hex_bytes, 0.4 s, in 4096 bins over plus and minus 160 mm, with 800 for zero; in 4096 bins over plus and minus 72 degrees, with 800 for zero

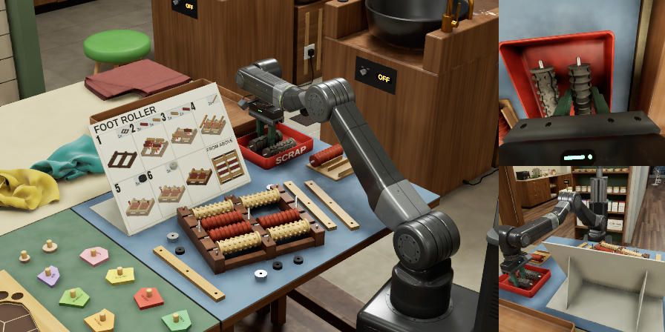R 45 1139 2224, 0 100 -1, -66 0 75, 37. Base. Camera 1168, 0 48 88, 100 1 0

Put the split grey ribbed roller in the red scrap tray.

8047F88367FE7FD7FE87C800800800
